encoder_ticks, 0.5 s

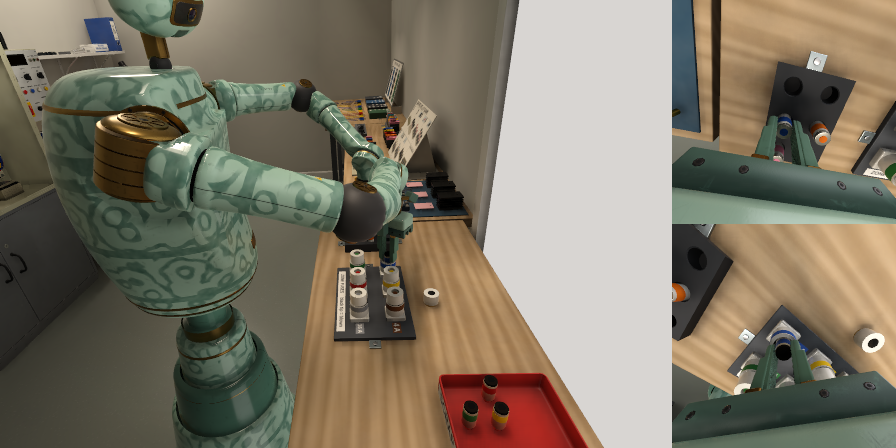R joints 73 10 -89 77 101 -100 -123, 471 -16 67, 0 0 -100, 67 -74 0, 20. L joints 94 31 -123 90 -108 67 -151, 476 189 48, 0 0 -100, -21 -98 0, 19. Torso joints 403. Base. Camera 234 -763 563, 13 88 -46, 98 -18 -6
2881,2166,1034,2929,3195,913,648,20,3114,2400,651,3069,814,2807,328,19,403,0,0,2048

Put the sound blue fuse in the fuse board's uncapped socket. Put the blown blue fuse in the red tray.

2951,2230,1050,3023,3290,848,707,0,3210,2395,673,3132,847,2891,330,0,403,0,0,2048
